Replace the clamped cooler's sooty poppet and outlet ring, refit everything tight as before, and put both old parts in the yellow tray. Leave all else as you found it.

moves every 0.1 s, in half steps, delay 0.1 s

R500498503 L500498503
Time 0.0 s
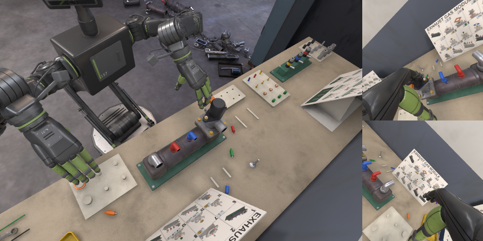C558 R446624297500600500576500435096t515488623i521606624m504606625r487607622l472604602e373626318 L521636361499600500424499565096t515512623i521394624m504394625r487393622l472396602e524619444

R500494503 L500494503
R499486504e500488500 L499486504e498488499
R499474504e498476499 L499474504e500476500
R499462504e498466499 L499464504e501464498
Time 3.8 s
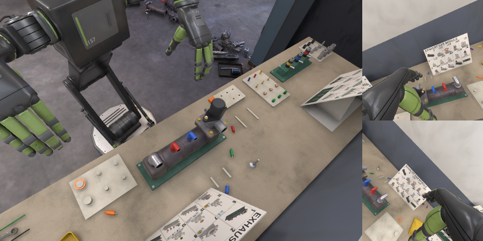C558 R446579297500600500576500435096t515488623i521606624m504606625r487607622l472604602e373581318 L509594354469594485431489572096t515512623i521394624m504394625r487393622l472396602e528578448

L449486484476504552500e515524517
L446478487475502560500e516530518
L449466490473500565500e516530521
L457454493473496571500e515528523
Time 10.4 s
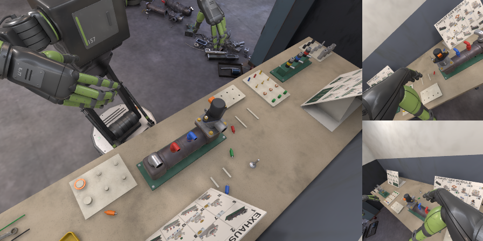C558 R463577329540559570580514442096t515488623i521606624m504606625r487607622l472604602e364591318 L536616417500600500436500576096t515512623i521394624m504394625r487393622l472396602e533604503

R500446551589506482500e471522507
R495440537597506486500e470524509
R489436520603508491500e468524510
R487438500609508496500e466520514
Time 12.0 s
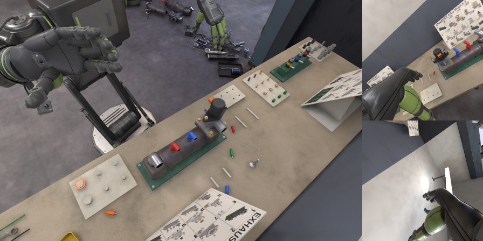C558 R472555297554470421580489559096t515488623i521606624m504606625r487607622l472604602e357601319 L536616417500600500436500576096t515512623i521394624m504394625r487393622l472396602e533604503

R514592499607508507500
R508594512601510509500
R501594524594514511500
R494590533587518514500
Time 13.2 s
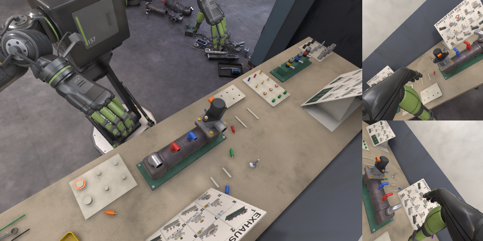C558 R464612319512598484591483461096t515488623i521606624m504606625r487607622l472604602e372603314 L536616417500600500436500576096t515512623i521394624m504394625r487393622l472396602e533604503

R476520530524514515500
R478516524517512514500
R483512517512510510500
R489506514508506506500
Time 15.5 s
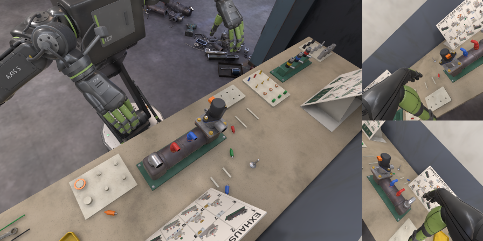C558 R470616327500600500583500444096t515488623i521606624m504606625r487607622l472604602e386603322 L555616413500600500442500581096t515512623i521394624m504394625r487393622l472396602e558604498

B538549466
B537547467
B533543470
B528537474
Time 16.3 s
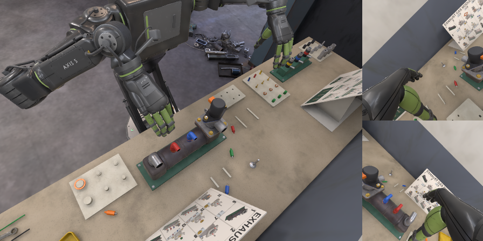C558 R495616327500600500572500430096t515488623i521606624m504606625r487607622l472604602e408603337 L592617397500600500456500590096t515512623i521394624m504394625r487393622l472396602e609604480

hold
hold
R504498501
hold
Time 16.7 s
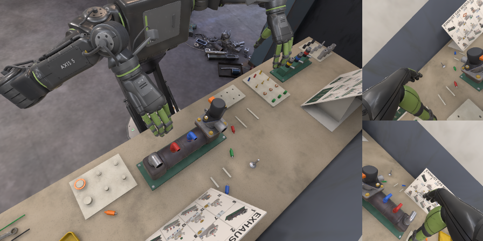C558 R493616327500600500572500430096t515488623i521606624m504606625r487607622l472604602e409603337 L591616396500600500457500590096t515512623i521394624m504394625r487393622l472396602e610604480

hold
hold
hold
hold
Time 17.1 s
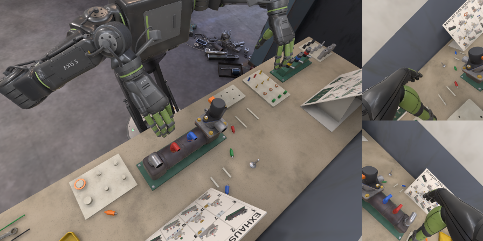C558 R494616326500600500572500430096t515488623i521606624m504606625r487607622l472604602e409603337 L592616396500600500457500590096t515512623i521394624m504394625r487393622l472396602e610604480

hold
hold
Li501500500r500511501l500502501
Li502500500m501500500r500542494l502524507
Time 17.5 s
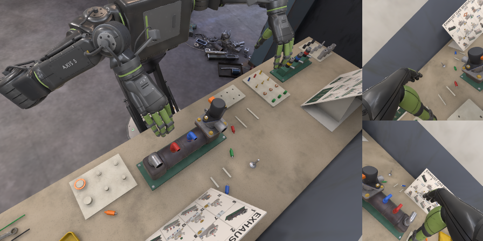C558 R494616326500600500572500430096t515488623i521606624m504606625r487607622l472604602e409603337 L592616396500600500457500590096t515512623i521394624m504394625r487393622l472396602e610604480

Li502500500m502500500r502563467l506554496
Lr503551448l507561468
Lr502523457l505538455
Ll501511465
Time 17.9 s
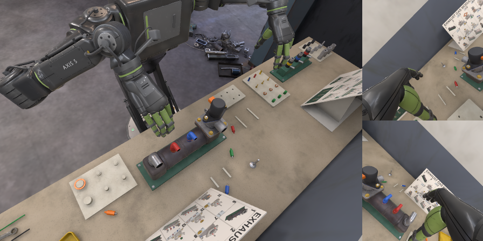C558 R494616326500600500572500430096t515488623i521606624m504606625r487607622l472604602e409603337 L592616396500600500457500590096t515512623i523394624m506394625r490460581l478459586e610604480

Ll500500486
Lt500499500m500501500r500500498l500499494
L499500492r500500498
L500502474r500500498
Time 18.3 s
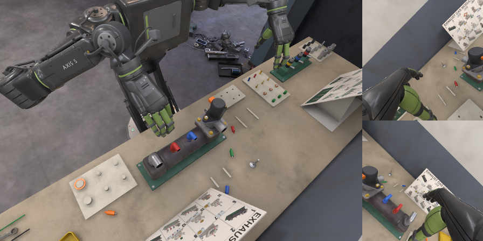C558 R494616326500600500572500430096t515488623i521606624m504606625r487607622l472604602e409603337 L592616396500600500457500590096t515512623i523394624m506394625r490461570l478461561e610604479

L502508450r500500498
L504512426
L503514407r500500498
L505514399r500499499
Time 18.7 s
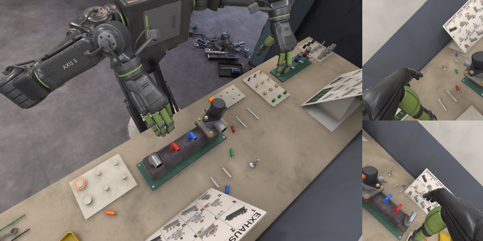C558 R494616327500600500572500430096t515488623i521606624m504606625r487607622l472604602e409603337 L592618386500600500457500590096t515511623i523394624m506395625r490461568l478461560e610605469

L503514397r500499499
L503514397
L505514399
L505514399e470492416
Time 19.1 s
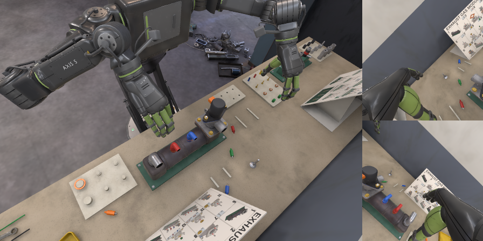C558 R494616326500600500572500430096t515488623i521606624m504606625r487607622l472604602e409603337 L593622360499600500457499590096t515511623i523394624m506395625r490460566l478461560e606606445

L505514399
L508514398
L507520405498500499500
L505528417t500497501i500502501m500503500
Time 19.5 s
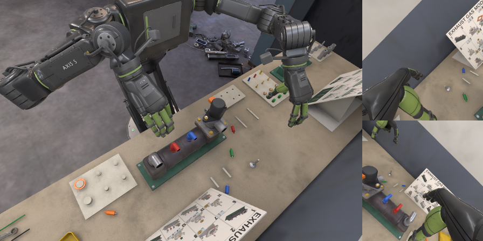C558 R494616326500600500572500430096t515488623i521606624m504606625r487607622l472604602e409603337 L595626337499600501457499590096t515511623i523394624m506395625r490460566l478461560e596604427

L503532438498502499500i500504501
L503532461498508499500t500497501m500501500
L503532477498512499500t500493500i501506500m500505500
L504532485497516500500t500493500i501506500m500506500
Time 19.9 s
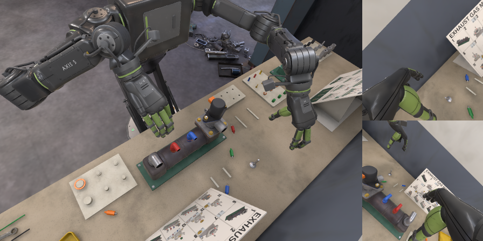C558 R494616326500600500572500430096t515488623i521606624m504606625r487607622l472604602e409603337 L595633324500600501459499591096t515508624i523398625m506397625r490460566l478461560e591606420

L503536490497518500500i500510500m500512500
L501540493498520499500t500493500i500506500m500506500
L500544497498520499500t500493500i500510500m500512500
L499546502500518500500t500492500i500506500m500506500
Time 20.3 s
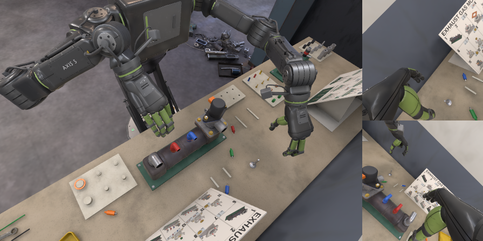C558 R494616326500600500572500430096t515488623i521606624m504606625r487607622l472604602e409603337 L595642321500600500474500597076t515499624i524409625m506408625r490460566l478461560e589612419

L502548504500518500500t500488500i500511500m501512500
L502548504500520500500t500492500i500503500m500502500r500500499l501500499
L502550504500520500500t501479498i499509499m500509498r500500497l501500497e496520502
L499548504499518502500t500492500i500506500m500506500r501500500l501500500
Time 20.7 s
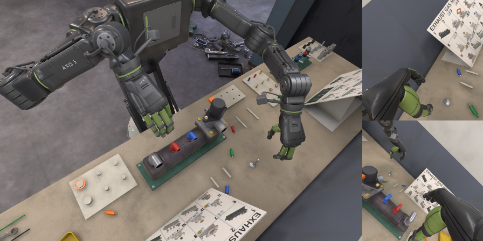C558 R494616326500600500572500430096t515488623i521606624m504606625r487607622l472604602e409603337 L596652321500600500486500599055t515488624i524418625m506418625r490460566l479461560e589616420

L499550504500516500500t500495500i500508500m500509500r500500501l500500501
L499554504500512500500t500491499i500507500m500506500r500499500l500499500
L500560503t500499500i500505500m500504500r500500501l500500501
L500566503t500498500m500502500r500500501l500501500
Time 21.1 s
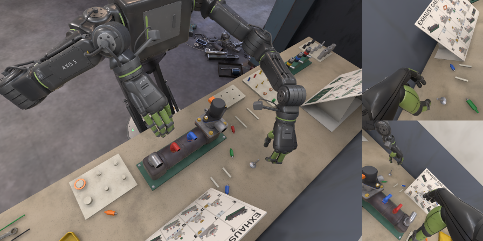C558 R494616326500600500572500430096t515488623i521606624m504606625r487607622l472604602e409603337 L595664321500600500498500600036t515477624i523427625m506426625r490460566l479461559e588621420

L499558504t501483496i499510498m500511498r500500498l500500499
L499542504t500502500i501500500m500500501r499500500l501500500
L499524504t500491498i500505499m500505499r500500499l500500499
L500508503t499511502i501495501m500496501r500500501l500500501
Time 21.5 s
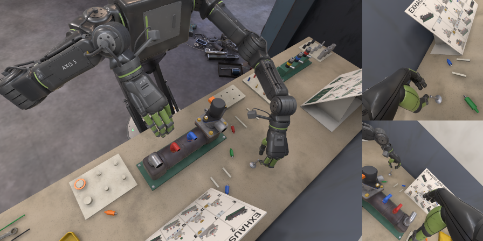C558 R494616326500600500572500430096t515488623i521606624m504606625r487607622l472604602e409603337 L595676321500600500498500600017t516466622i523434624m506434624r490460565l479461559e586627420

Li500497501
hold
Lt500503501
hold
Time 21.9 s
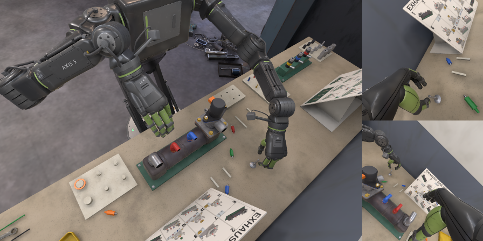C558 R494616326500600500572500430096t515488623i521606624m504606625r487607622l472604602e409603337 L595678321500600500498500600032t515477624i524430626m506430625r490460566l479461560e585628420

hold
L502508507500502500500t500498500i500501500
L505520507t500495499i500503499m500502499r500500499l500500499
L505528507t500497500i500503500m500503500r500500501l501500500
L503528505t500496500i500502500m500501500r500500499l500500499
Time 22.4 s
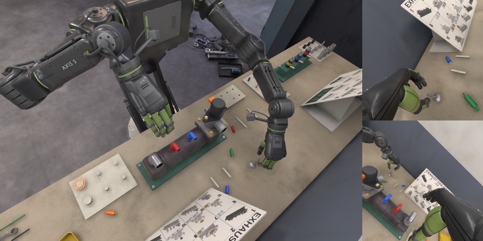C558 R494616326500600500572500430096t515488623i521606624m504606625r487607622l472604602e409603337 L596681321500600500499500600028t515474624i524432625m506431625r490460566l478461559e585629420

L503526505t500497500i500502500m500501500r500500497l500500498
L501524506t500501500i500501500m500501500r500500501l500500501
L501522506r500500501
L500516503i500499500r500500502
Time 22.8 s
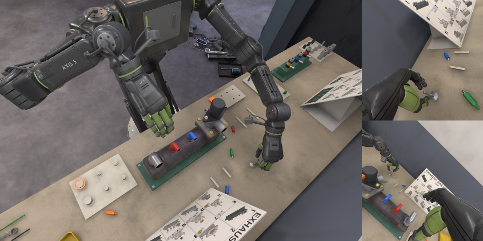C558 R494616326500600500572500430096t515488623i521606624m504606625r487607622l472604602e409603337 L597687322500600500499500600024t515472624i524433625m506432625r490460565l478461559e583631420

L500508503
hold
L499498504
Lt500496500i500505500m500504500
hold
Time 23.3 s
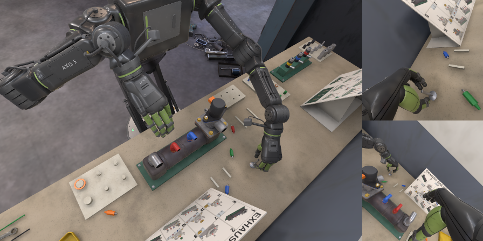C558 R494616326500600500572500430096t515488623i521606624m504606625r487607622l472604602e409603337 L597689322500600500499500600026t515474624i524433625m506433625r490460566l479461560e582632419

Lt500496500i500505500m500504500
Lt500496500i500505500m500504500
Li500505500m500504500
Lt500496500i500505500m500504500
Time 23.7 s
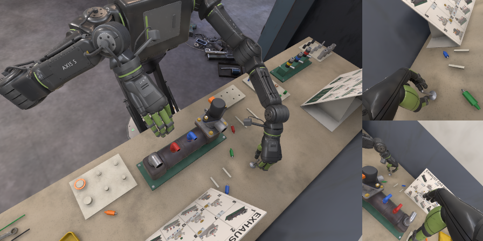C558 R494616326500600500572500430096t515488623i521606624m504606625r487607622l472604602e409603337 L597689322500600500499500600016t515469624i524439625m506438625r490460566l479461560e582632419

Lt500496500i500505500m500504500
Lt500496500i500505500m500504500
Lt500496500i500506500m500504500
Lt500496500i500505500m500504500
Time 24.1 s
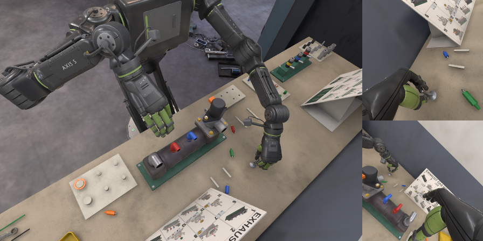C558 R494616326500600500572500430096t515488623i521606624m504606625r487607622l472604602e409603337 L597689322500600500499500600004t515464624i524446626m506443625r490460566l479461560e582632419

Lt500496500m500504500
Lt500499500m500502500
Lt500496498i499504498m500501499r500500499l500500498
Lr500500497
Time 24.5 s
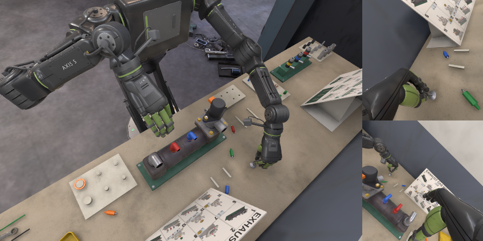C558 R494616326500600500572500430096t515488623i521606624m504606625r487607622l472604602e409603337 L597689322500600500499500600000t515462625i524449626m506447625r490460566l479461560e582632419

Lt501494499i499504499m500502499l501500497
Lt501495499r500500497
Ll501499498
Lr500499498l500499498
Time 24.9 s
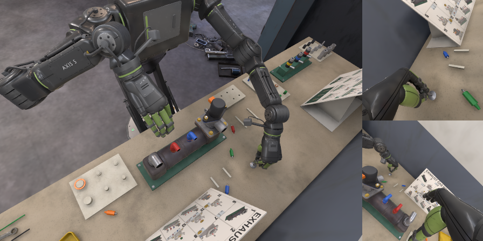C558 R494616326500600500572500430096t515488623i521606624m504606625r487607622l472604602e409603337 L597689322500600500499500600000t515461624i524450626m506446625r490460563l479461557e582632419

hold
L500496503
L500484503
L499470504
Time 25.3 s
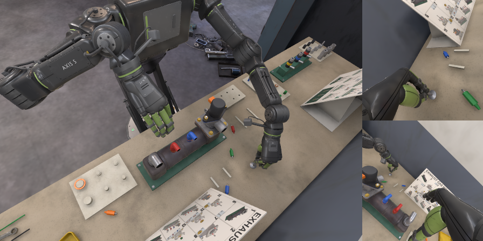C558 R494616326500600500572500430096t515488623i521606624m504606625r487607622l472604602e409603337 L597688322500600500499500600000t515461624i524451625m506446625r490459561l479460555e583632419

L499460504
L500450503e513476500
L500430503e517466501
L500410503e517458501
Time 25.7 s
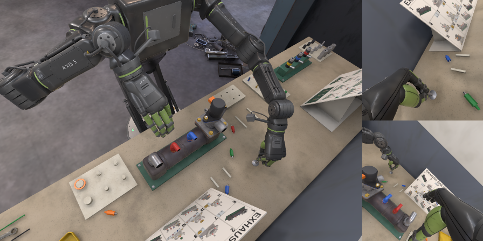C558 R494616326500600500572500430096t515488623i521606624m504606625r487607622l472604602e409603337 L597677322500600500499500600000t515461624i524451625m506446625r490459561l479460555e586627421

L500398503
L500392503r500500499l500500499
L499390504
L499392504
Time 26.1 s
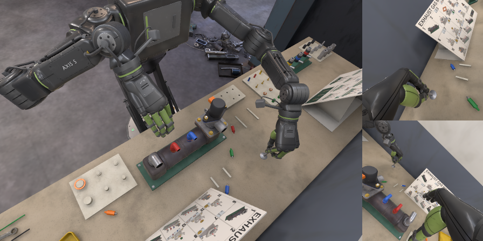C558 R494616326500600500572500430096t515488623i521606624m504606625r487607622l472604602e409603337 L597655322500600500499500600000t515461624i524451625m506446625r490459561l478460555e589617420

L499392504
L499392507500498500500
L499394520
Re502500501 L498400537e516450518
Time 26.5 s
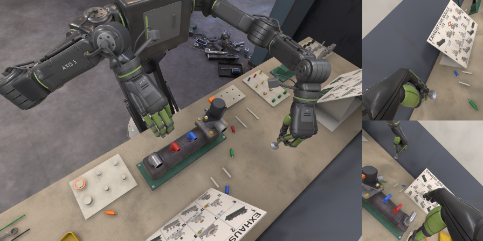C558 R494616326500600500572500430096t515488623i521606624m504606625r487607622l472604602e409603337 L596634322500600500499500600000t515461624i524451625m506446625r490459560l478460554e589608419

L498416563499490502500
L497432583499478502500
L496456597500472500500
L494476603500472500500
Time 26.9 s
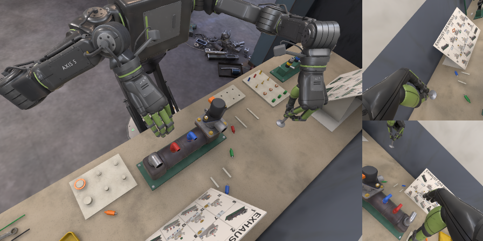C558 R494616326500600500572500430096t515488623i521606624m504606625r487607622l472604602e409603337 L596618337500600499488501599000t515461624i524451625m506446625r490459560l478460554e597601428

L493492607502474501500
L494498609502474501500
L494498609500474503500e529504582
L493498607500474503500e523500580
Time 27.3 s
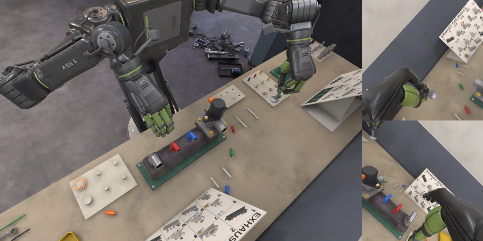C558 R494616326500600500572500430096t515488623i521606624m504606625r487607622l472604602e409603337 L595616363501600499466501594000t515461624i524451625m506446625r490459560l478460554e607603451

L492500609502476501500e517498581
L493500607502476501500e513502580
L494498603502476501500e508502573
L494500593502478501500e503498569
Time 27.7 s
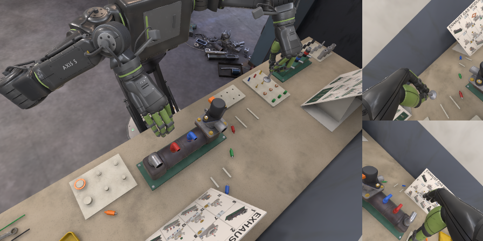C558 R494616327500600500572500430096t515488623i521606624m504606625r487607622l472604602e409603337 L593616383501600499451501587000t515461624i524451625m506446625r490459560l478460554e610603464

L496500569502484501500
L498500544502490501500
L498498522
hold
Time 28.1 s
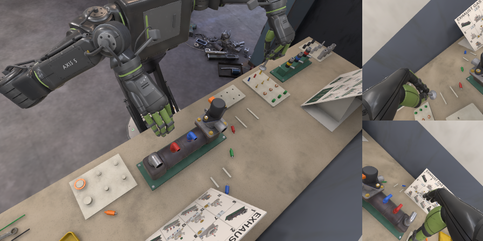C558 R494616327500600500572500430096t515488623i521606624m504606625r487607622l472604602e409603337 L593616396500600500442500581000t515461624i524451625m506446625r490459560l478460554e610603477

hold
hold
B499500500
B490499500
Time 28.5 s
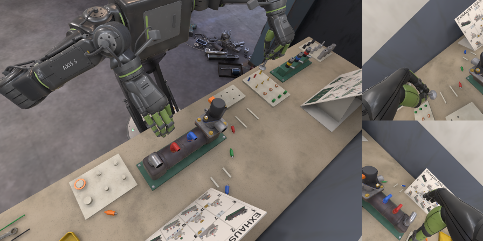C558 R494616326500600500572500430096t515488623i521606624m504606625r487607622l472604602e409603337 L593616396500600500442500581000t515461624i524451625m506446625r490459560l478460554e610603477

B476498500
B464497500
B462497500
B472498500
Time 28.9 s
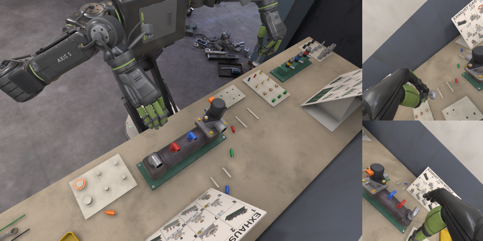C558 R487616335500600500572500430096t515488623i521606624m504606625r487607622l472604602e403603344 L586616405500600500442500582000t515461624i524451625m506446625r490459560l478460554e605602484

B488500500
hold
hold
hold
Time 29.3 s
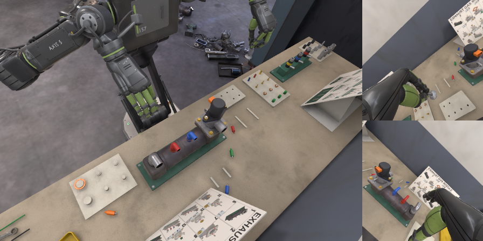C558 R483616339500600500572500430096t515488623i521606624m504606625r487607622l472604602e399603350 L582616409500600500442500581000t515461624i524451625m506446625r490459560l478460554e600603489

hold
hold
hold
hold
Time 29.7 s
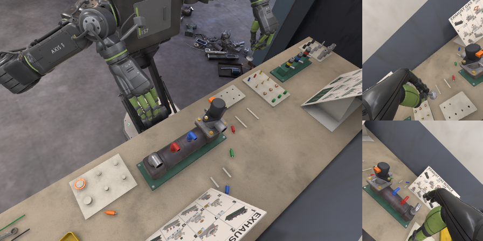C558 R483616339500600500572500430096t515488623i521606624m504606625r487607622l472604602e399603349 L582616409500600500442500582000t515461624i524451625m506446625r490459560l478460554e600602490

hold
hold
R499498502 L485500496
L465502489
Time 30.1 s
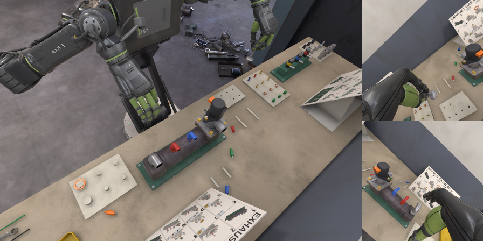C558 R484616339500600500572500430096t515488623i521606624m504606625r487607622l472604602e399603349 L582617408500600500442500581000t515461624i524451625m506446625r490459560l478460554e600603488

L442506476
L425512465
L416516458e493478422
L411516454e489460424
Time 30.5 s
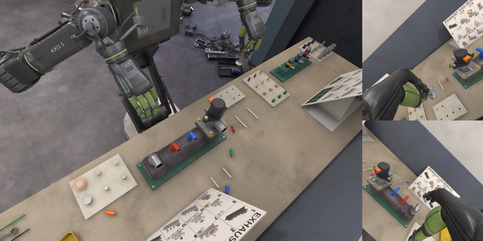C558 R483616339500600500572500430096t515488623i521606624m504606625r487607622l472604602e399603349 L569619402500600500442500582000t515461624i524451625m506446625r490459560l478460554e600602478

L408514454e480448420
L407516459e473452416
L407516459e465454415
L410518455e458460415
